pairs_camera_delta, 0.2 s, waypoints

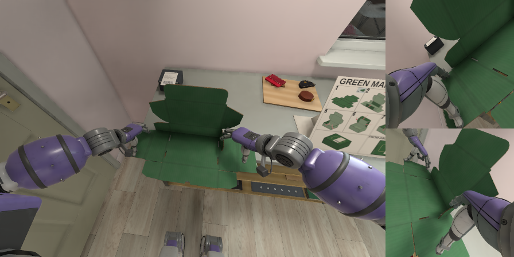R 158 76 566, -7 47 88, -58 -73 35, 96, tips 15 -12 123, 24 106 124, 6 106 125, -10 40 66. L -229 60 652, 1 52 85, -29 82 -50, 96, tips 14 16 120, 24 -106 124, 6 -109 125, -10 -40 66. Base. Head 5 55. Camera 1382, 0 -57 -82

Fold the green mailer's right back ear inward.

R: position x=+1 y=+8 z=+11 rotation rx=-3.2 ry=+1.5 rz=-0.8 thumb thumb_x=+0 thumb_y=+0 thumb_z=+0 index index_x=+0 index_y=+0 index_z=+0 middle middle_x=-1 middle_y=-3 middle_z=+3 ring ring_x=+0 ring_y=+0 ring_z=+0 | L: position x=+1 y=+5 z=-4 rotation rx=-1.5 ry=+0.9 rz=+1.2 thumb thumb_x=+5 thumb_y=+1 thumb_z=+0 index index_x=+0 index_y=+0 index_z=+0 middle middle_x=+0 middle_y=-2 middle_z=+1 ring ring_x=+0 ring_y=+0 ring_z=+0 | base forward=+0 left=+0 turn_left=+0.0 | head pan=-0.2 tilt=+0.0
